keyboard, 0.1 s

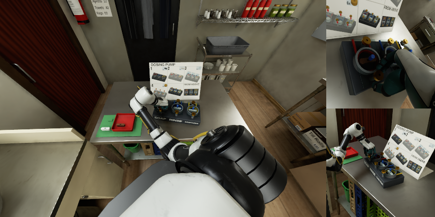R -17 577 476, -1 100 -1, 82 1 57, 33, tips 15 23 125, 24 70 126, 6 71 125, -10 40 66, -21 39 59. Base. Head -40 50. Camera 683, 0 77 64, 100 0 0

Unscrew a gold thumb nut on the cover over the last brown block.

-
